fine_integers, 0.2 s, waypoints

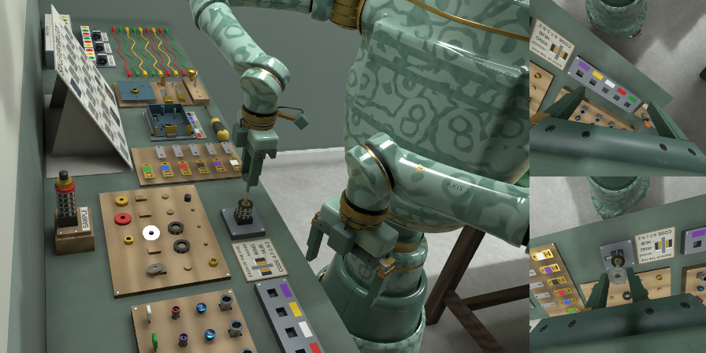R 320 -212 127, 0 -1 -100, 40 92 -1, 32. L 407 92 146, 0 0 -100, 1 100 0, 110. Base. Camera 934 341 688, -64 -53 -56, -71 69 15
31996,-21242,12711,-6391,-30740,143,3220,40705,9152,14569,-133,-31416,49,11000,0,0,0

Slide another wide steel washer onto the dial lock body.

31892,-21104,12539,-6372,-30732,110,0,40689,9146,14539,-132,-31414,50,11000,0,-6,-1
